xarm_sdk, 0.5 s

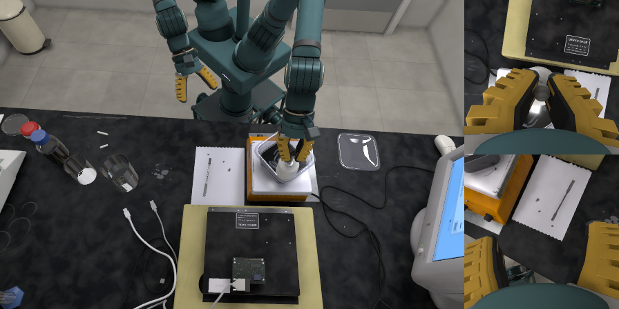R 455 292 277, 12 61 -79, 98 -19 0, 70. L 422 628 326, 32 37 -87, 75 -66 0, 7. Camera 764 790 970, -32 -35 -88, -76 65 1
right.set_servo_cartesian([455.3, 292.0, 276.8, -179.9, -38.2, 78.9])
right.set_gripper_position(684)
left.set_servo_cartesian([421.5, 628.4, 326.3, -180.0, -29.3, 48.9])
left.set_gripper_position(64)

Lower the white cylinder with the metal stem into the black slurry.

right.set_servo_cartesian([455.2, 291.8, 276.9, -180.0, -38.2, 78.9])
right.set_gripper_position(675)
left.set_servo_cartesian([362.9, 575.7, 277.5, -180.0, -29.0, 48.9])
left.set_gripper_position(10)
